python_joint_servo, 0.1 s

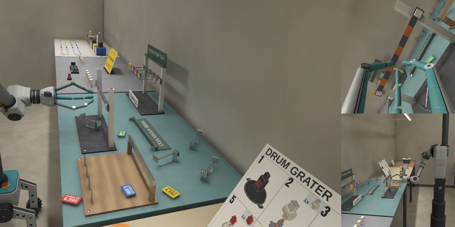R joints 51 77 -116 108 -69 -71 -28, 522 -385 172, 100 -4 -2, -2 7 -100, 25, tips 0 -18 199, 17 9 199, -16 9 199. Torso joints 489. Base. Camera 369 -1596 589, 38 85 -37, 92 -38 9
arm.servo_j([0.890, 1.343, -2.021, 1.881, -1.210, -1.237, -0.495])
arm.gripper.move(0.025)
arm.move_thumb(0.000, -0.018, 0.199)
arm.move_index(0.017, 0.009, 0.199)
arm.move_middle(-0.016, 0.009, 0.199)
torso.move(0.489)
base.move(0.000, 0.000, 0.000)

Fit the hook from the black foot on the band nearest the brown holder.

arm.servo_j([0.944, 1.440, -1.989, 2.086, -0.925, -1.000, -0.595])
arm.gripper.move(0.026)
arm.move_thumb(0.000, -0.020, 0.200)
arm.move_index(0.018, 0.010, 0.199)
arm.move_middle(-0.017, 0.010, 0.200)
